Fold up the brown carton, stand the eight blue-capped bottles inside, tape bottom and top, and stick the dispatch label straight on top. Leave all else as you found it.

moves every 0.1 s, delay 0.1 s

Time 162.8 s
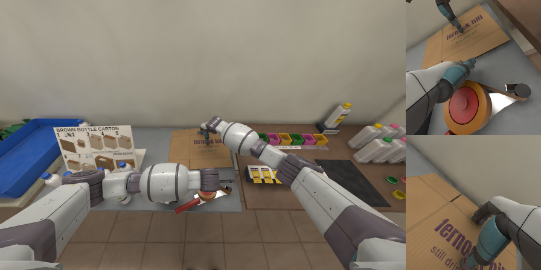C546 R503683420499600500474500596092t521502653i534614655m509615654e586611310 L507686324505597477522476406035t572372592i537323620m506311627e396616296 E500546

R500507500 Lm500499498
R500509499
R500512499
R500515499m500502500 L500502499
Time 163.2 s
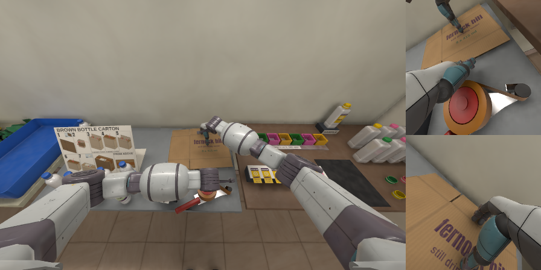C546 R503684421499600500474499596094t521500653i534615655m509614654e586611310 L507686324505597476522476406035t572372592i537323620m506311626e396616296 E500546

R501518498m500503501
R501519498
Rt501501500m500504501 Lm500500501
Rt501502500m500505501 Lm500501502
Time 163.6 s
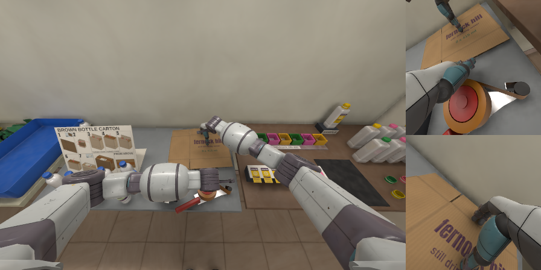C546 R503684422499600500474500596095t521499653i534615655m509613654e585611311 L507687324505597476522475406036t572372592i537323620m506310624e396617297 E500546

Rm501505502
R501519498m501505502 Lm500501501
R501520498t502502500 L500501504
R501521498m501506502 L499500508498500499500m500501501
R501522498 L498499511m500502502
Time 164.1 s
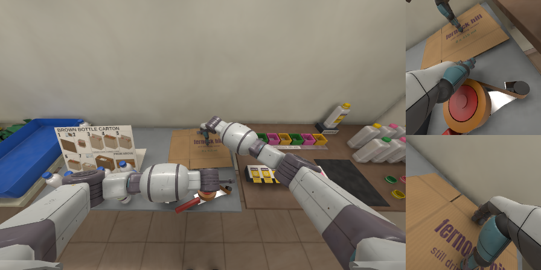C546 R503684422500600500474500597095t520499653i534615655m509614654e585612311 L507687324505597476522476406036t572372592i537323620m506309625e396617297 E500546

Rt502503501m501507502 L498500512498500499500
L499502511
hold
Rt503502501m501506502 Lm501497496
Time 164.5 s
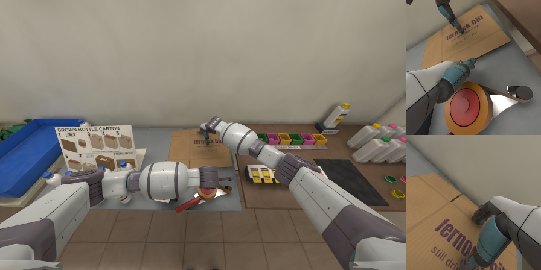C546 R503684422500600501474499597094t521501653i534615655m509615654e585612312 L507686327506597476522476406033t572372592i537323620m506314630e396616298 E500546

L498503508m501496495
L498503509
Rm502507502
Rt503501501 L499504509m501494494
Rm502507502 Lm501493493
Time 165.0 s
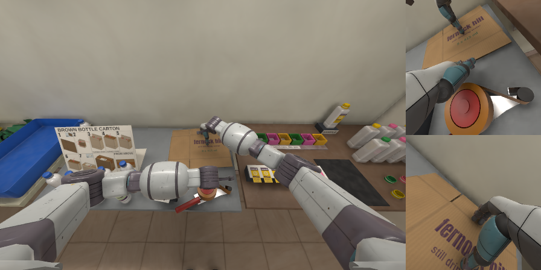C546 R503684422500600501474499597094t521501653i534615655m509615654e585612312 L507686328506597477523476405032t572372592i537323620m506316631e396616298 E500546

Rt503501501 Lm502492492
Rm501508501 Lm502491490
Lm502490488
Rt503500500 L498503509m503489487
L498501510m503488487
